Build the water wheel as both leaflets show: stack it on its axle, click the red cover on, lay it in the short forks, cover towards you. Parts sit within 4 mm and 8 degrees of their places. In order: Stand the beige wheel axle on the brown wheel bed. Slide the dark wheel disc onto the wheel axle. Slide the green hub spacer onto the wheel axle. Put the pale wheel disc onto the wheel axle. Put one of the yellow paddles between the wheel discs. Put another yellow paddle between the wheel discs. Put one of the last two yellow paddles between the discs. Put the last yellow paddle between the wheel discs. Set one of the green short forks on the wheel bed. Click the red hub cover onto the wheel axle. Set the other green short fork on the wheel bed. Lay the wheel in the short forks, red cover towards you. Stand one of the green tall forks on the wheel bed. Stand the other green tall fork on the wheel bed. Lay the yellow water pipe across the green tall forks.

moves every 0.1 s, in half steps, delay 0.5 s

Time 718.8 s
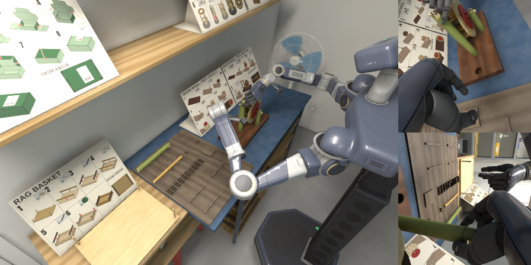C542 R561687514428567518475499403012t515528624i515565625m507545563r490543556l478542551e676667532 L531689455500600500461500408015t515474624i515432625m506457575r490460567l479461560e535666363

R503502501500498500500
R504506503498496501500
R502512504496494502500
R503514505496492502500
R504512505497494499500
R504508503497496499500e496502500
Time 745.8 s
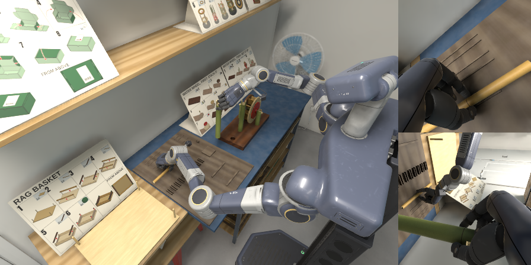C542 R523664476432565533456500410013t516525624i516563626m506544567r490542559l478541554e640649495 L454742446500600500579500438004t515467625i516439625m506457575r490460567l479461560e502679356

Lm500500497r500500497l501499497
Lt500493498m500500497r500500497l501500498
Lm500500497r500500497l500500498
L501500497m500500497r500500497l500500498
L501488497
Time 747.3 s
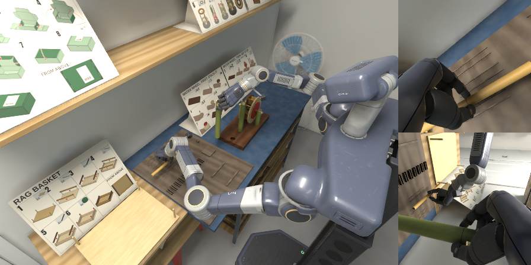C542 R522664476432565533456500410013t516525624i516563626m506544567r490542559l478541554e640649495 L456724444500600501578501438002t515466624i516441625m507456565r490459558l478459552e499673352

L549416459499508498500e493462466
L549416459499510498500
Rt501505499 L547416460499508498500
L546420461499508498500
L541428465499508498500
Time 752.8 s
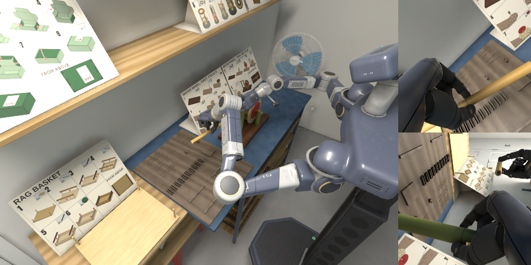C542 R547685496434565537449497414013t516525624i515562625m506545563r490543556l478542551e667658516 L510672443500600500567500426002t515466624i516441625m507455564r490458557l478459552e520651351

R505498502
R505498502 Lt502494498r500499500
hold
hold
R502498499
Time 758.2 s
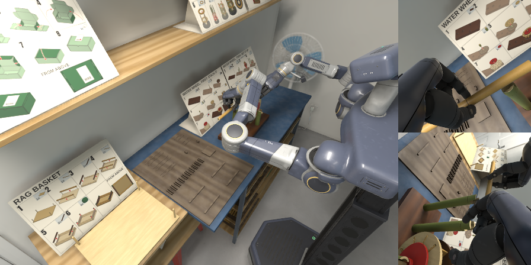C542 R589675517466591524432494427030t515516624i515577626m506544574r490540566l478539559e693648510 L540673487500600499576500436003t516466625i516441625m507455564r490458557l478459552e530642397

R562482550483510479500e480474505 L505524506
R543486535488508484500e477482508 L497512495
R525492519493504490500e483490506 L499504494502500499500
R512496507
hold
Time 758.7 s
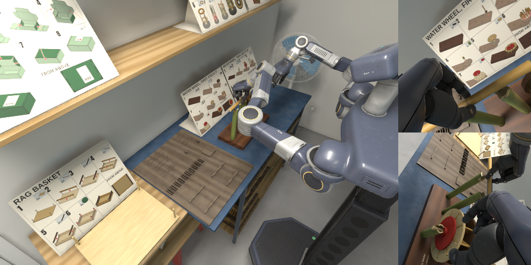C542 R611669535489599508423497436030t515516624i515577626m506544574r490540566l478539559e694640509 L554676506499600499580500440003t516466625i516441625m507455564r490458557l478459552e547640417

L501496497
hold
L500498496
hold
hold
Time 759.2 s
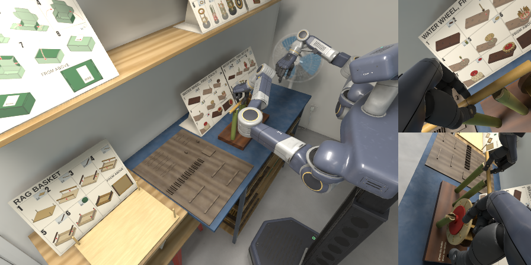C542 R620667543499600500420499440030t515516624i515577626m506544574r490540566l478539559e691636510 L553679507500600500580500440003t516466625i516441625m507455564r490458557l478459552e547642418

R499498494
hold
hold
Li500506498
hold
L500502496t500493498
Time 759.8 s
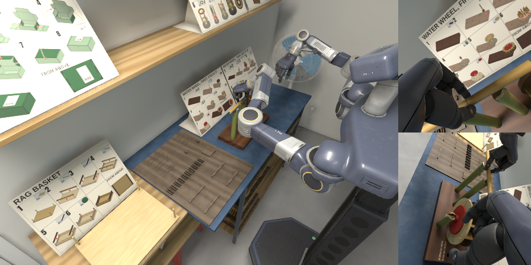C542 R619667543499600500420500440030t515516624i515577626m506544574r490540566l478539559e691635510 L553679507500600500580500440003t516466625i516441625m507455564r490458557l478459552e547642418

L498508496500502500500
L498514496
L498516496
L500516496
L500516496
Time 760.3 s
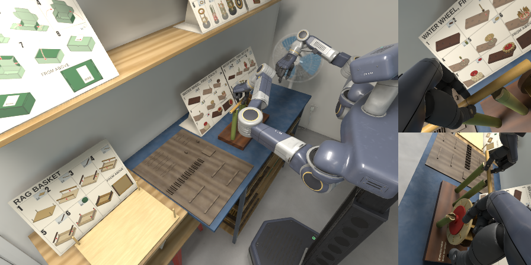C542 R619667542499600500420499440030t515516624i515577626m506544574r490540566l478539559e691636510 L554679507500600500580500440003t516466625i516441625m507455564r490458557l478459552e547642418

L501514497
L501512497
L501508497
hold
L500500496t500498499
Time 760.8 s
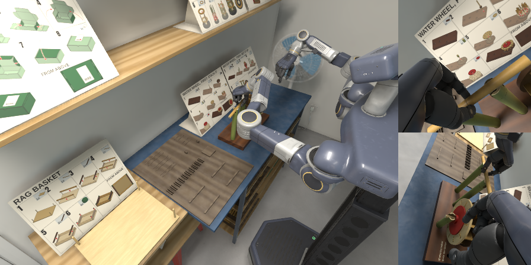C542 R619667542499600500420499440030t515516624i515577626m506544574r490540566l478539559e691636510 L553683507500600499580500440003t515466624i516441625m507455564r490458557l478459552e546644417

Li500501500
hold
Lt499501502i499498502m500501510r500502509l501502508
Rt500504500i500496500 Li499499502
R497500495501498502500 Lt500499501i500501501
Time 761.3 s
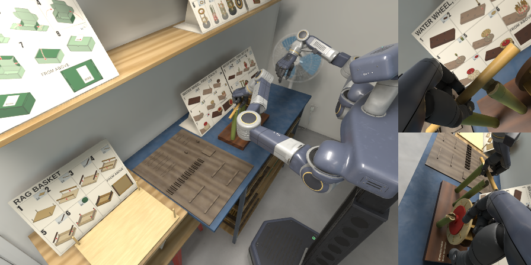C542 R619667542499600500420499440030t515516624i515577626m506544574r490540566l478539559e691636510 L553686507500600499580500440000t516460623i517446623m507455564r490458557l478459552e546646417

R494502492503494505500t501513498i501487497m500500498r500500498l501500498 Lt500496500i501505500
R490504487506488513500t500502500i500496500m499500500r500500501l501500500 Lt500498499i500503499
R485508483507482519500i500502500m500500501r500500501 Lt500494498i501506497m500500498r500500498l500500498
R482510480508478523500i499506501m500500501 Lm500500497r500500497
R479510479509478524500 Li501505498m500500497l501500497
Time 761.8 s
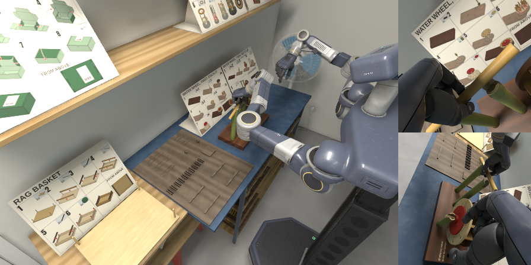C542 R619667542499600500420499440027t515517624i515575626m506543574r490540566l478539559e691636510 L553686507500600499580500440000t515461624i516444626m507457573r490460565l479461559e546646417

R479512479509476524500e503528501 Lm500500497r500500497
R477512480509476524500 Lm500500497r500500497l501500498
R477512480509476524500 Lt501495498m500500497l500500498
R477512480508476525500 Lm500500497r500500497l500500498
R478510482508476525500 Li501506498m500500497l500500498
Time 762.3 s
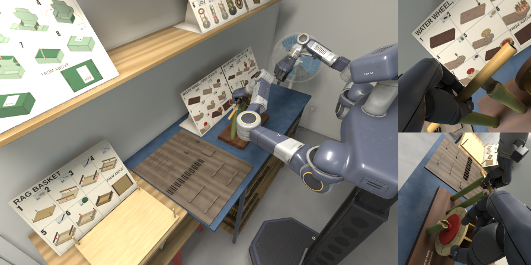C542 R615669539483598505431492428022t515521624i515573625m506543574r490540566l479539559e693641510 L553686507500600499580500440000t515459624i517447625m507456572r490460564l479461558e546646417

R480512481509476524500 Lt501494498m500500497r500499498l500499498
R479512479509476524500 Lm500499498
R477512480509476524500e487530502 Lr500499499l500499499
R477512480508476523500e486526502 Lr500499499l500499499
R477512480508476523500e483530501 Lr500499499
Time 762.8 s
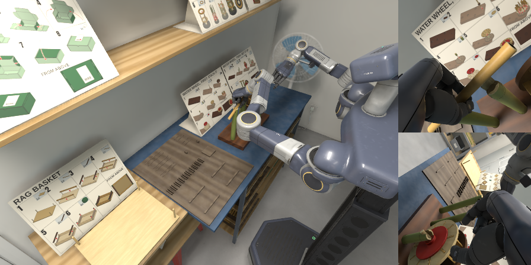C542 R607673534459591506453484413023t515521624i515573625m506543574r490540566l479539559e693651510 L553686507500600499580500440000t515458623i517447625m507456567r490460560l479460555e546646417

R476514483509476524500e479530503 Lr500499499
R476514483509476524500
R478512482509476524500
R478512482509476524500
R476514483509476524500
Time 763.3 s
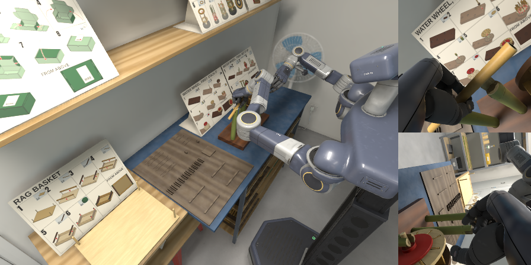C542 R600676530438579501478484404023t515521624i515573625m506543574r490540566l479539559e690660510 L553686507500600499580500440000t515458623i517447625m507455565r490459558l478459552e546646417

R474514483509478524500
R474514483508478521500
R472516482507480519500e469510506
R465518483505486515500
R460520486504492509500
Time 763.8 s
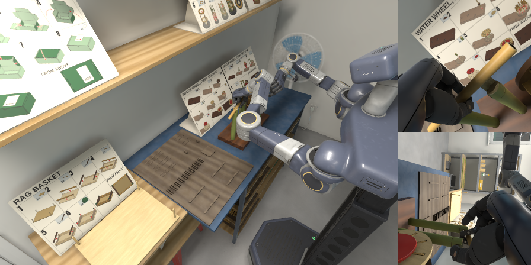C542 R593680525422562491505491401023t515521624i515573625m506543574r490540566l479539559e685669510 L553686507500600499580500440000t515458623i517447625m507455565r490458557l478459552e546646417

R459520488
R459520488501500502500
R461520488
R462518489500500500500
R469516490e474496506
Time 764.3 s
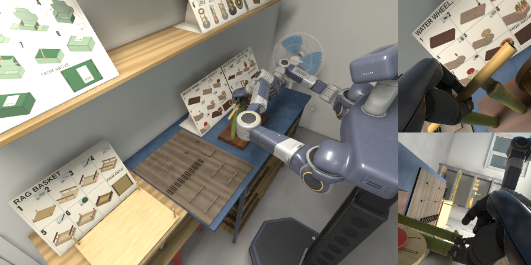C542 R584684521415548479523499403023t515521624i515573625m506543574r490540566l479539559e677674511 L553686507500600499580500440000t515458623i517447625m507455565r490458557l478459552e546646417

R476512491
R488504494
hold
R501498497
hold
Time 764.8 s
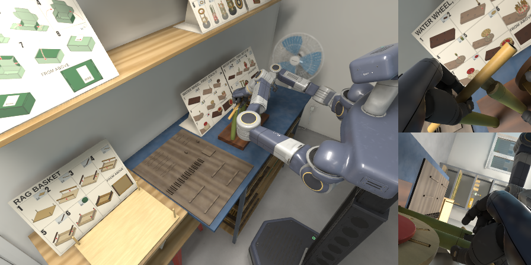C542 R573690518414547479524500403023t515521624i515573625m506543574r490540566l479539559e669676511 L553686507500600499580500440000t515458623i517447625m507455565r490458557l478459552e546646417

hold
R494500496
R488504494
R481508493
R476512491
R473512491
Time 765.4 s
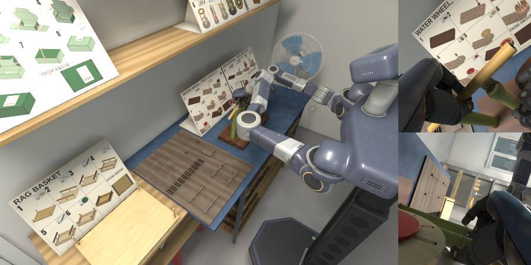C542 R570691518414547479524500403023t515521624i515573625m506543574r490540566l479539559e667676512 L553686507500600499580500440000t515458623i517447625m507455565r490458557l478459552e546646417

R476512491
R480510492
R486506493
hold
hold
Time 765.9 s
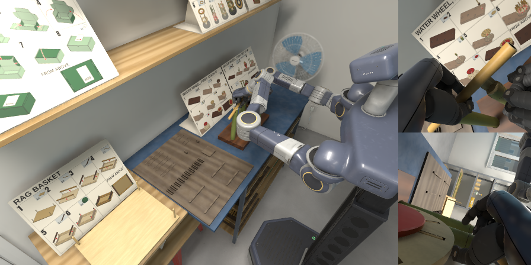C542 R565694517414547479524500403023t515521624i515573625m506543574r490540566l479539559e663677512 L553686507500600499580500440000t515458623i517447625m507455565r490458557l478459552e546646417

Rt500505500i500496500
hold
Rt500505500i500496500
Rt500504500i500496500
Rt500504500i500496500
Rt500504500i500495500
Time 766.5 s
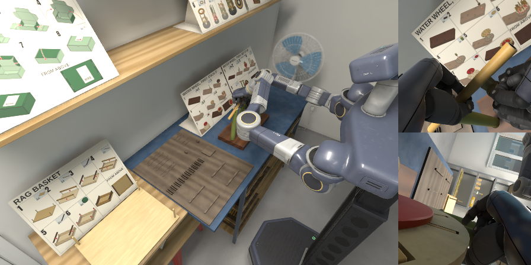C542 R561696516414547479524500403023t515521624i515573625m506543574r490540566l479539559e659677511 L553686507500600499580500440000t515458623i517447625m507455565r490458557l478459552e546646417

Rt500499500i500499500
Rt500504499i500496499m500500499r500500499
Rt500508498i501492498m500500497r500500497l500500497
hold
Rt500509498i501492498m500500497r500500497
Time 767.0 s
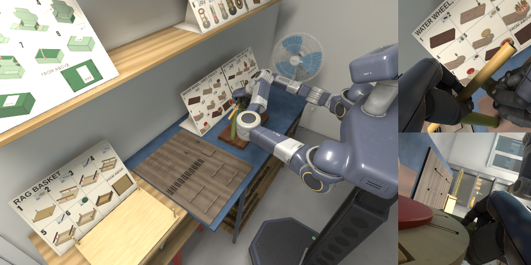C542 R561696516414547479524500403013t515527624i515568626m506543574r490540566l479539559e660677511 L553686507500600499580500440000t515458623i517447625m507455565r490458557l478459552e546646417

R500500496500504500500i501492498m500500497r500500497l501500498
R500500496500506500500m500500497r500500497l501501498
R502498495502508499500t501508498m500500497r500500497l500501498
R500498496502512499500m500500497r500500497l500500498
R500498496500512500500m500500497l500500498e519502498
R502500495500512500500m500500497r500501498l500501498
R502500495500512500500
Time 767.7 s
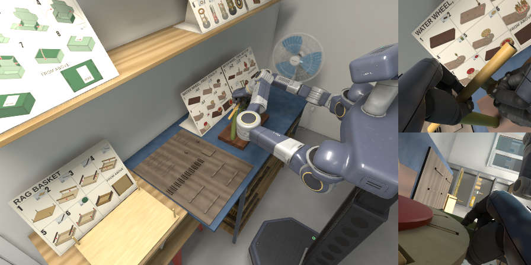C542 R561696516414547480523500403012t515528624i515566625m506543570r490540562l479540556e660678511 L553686507500600499580500440000t515458623i517447625m507455565r490458557l478459552e546646417

R501498493500512500500m500501498r500501498l500501498
R500498496500512500500
R500500496500512500500
R500500496500514500500m500501499r499502499
R502498495500512500500
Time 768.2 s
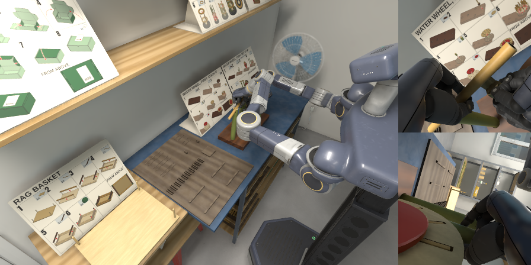C542 R561696516413547489512500401011t515528624i515566625m506544565r490540558l479541553e665679510 L553686507500600499580500440000t515458623i517447625m507455565r490458557l478459552e546646417

R502498495500510500500
R500498496500508500500
hold
hold
Rt501506499i501494499
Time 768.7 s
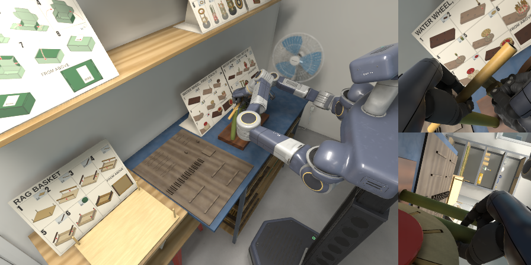C542 R561696516412547500500500400012t515528624i515566625m506545563r490541556l478542551e670683508 L553686507500600499580500440000t515458623i517447625m507455565r490458557l478459552e546646417

Rt500502500i500498500
Rt500499500i500501500
Rt500498500i500502500
Rt500497500i500503500
Rt500496500i500504500
Rt500495500i500504500m500499505r500500503l500499504
Rt500496500i500503500m500498507r500499504l500499503
Rm500498507r500498507l501498506
Rm500500506r500499504l500499503
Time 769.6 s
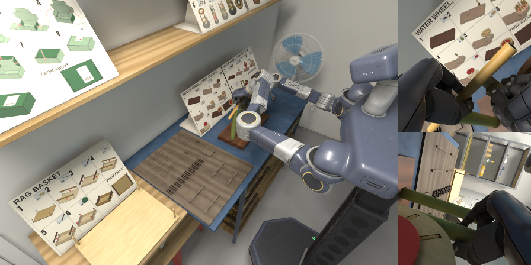C542 R561696516412547505495500400015t515526624i515568626m506545562r490543556l478542551e672684507 L553686507500600499580500440000t515458623i517447625m507455565r490458557l478459552e546646417

Rm500500505r500501503l500500503
R509494496r500500502l500500502
R520488495r500500502l501499502
R529484495l501500501
R533482495r500500501l501500501e525494497
